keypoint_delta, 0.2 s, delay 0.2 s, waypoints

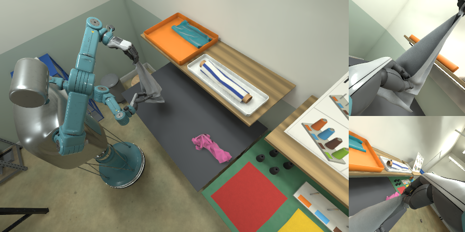R -278 555 669, 25 96 -12, 87 -28 -41, 0, tips 14 49 121, 22 54 125, 4 52 124. L -259 798 624, 96 7 28, 28 0 -96, 0, tips 15 -41 125, 21 -53 126, 4 -48 126. Base. Camera 1073, -11 86 50, 99 13 0

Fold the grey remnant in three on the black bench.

R500500500t506523486i497479489m501491495 L500500501502500493500500502t505462480i497526487m501513493 B499500500
